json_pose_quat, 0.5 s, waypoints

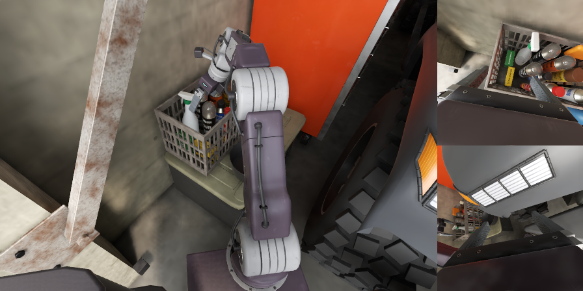R 330 39 895, 26 64 -72, 59 -70 -40, 110. L -11 712 732, -33 30 -89, 70 72 -2, 110. Camera -49 79 1216, 10 64 -76, 99 -15 0
{"right": {"position": [0.330, 0.039, 0.895], "rotation": [0.290, -0.893, -0.255, -0.231], "gripper": 0.110}, "left": {"position": [-0.011, 0.712, 0.732], "rotation": [0.216, -0.369, -0.901, -0.078], "gripper": 0.110}}

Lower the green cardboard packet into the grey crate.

{"done": true}
